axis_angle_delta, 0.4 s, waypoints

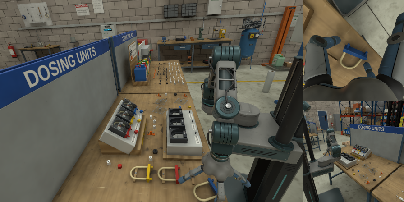R 221 381 29, 0 0 -100, -19 98 0, 101, tips 0 -59 158, 124 0 138, 0 60 157, -124 0 138. Base. Camera 318 803 612, 27 -84 -46, -96 -28 -5

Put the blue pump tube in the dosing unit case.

position: -0.2 0.1 0.0; rotation: 0.00 0.00 1.00 4.5; gripper: 9.7; thumb: 0.0 0.1 0.0; index: -0.1 0.0 0.1; middle: 0.0 -0.2 0.0; ring: 0.1 0.0 0.1
base: 0.0 0.0 0.0
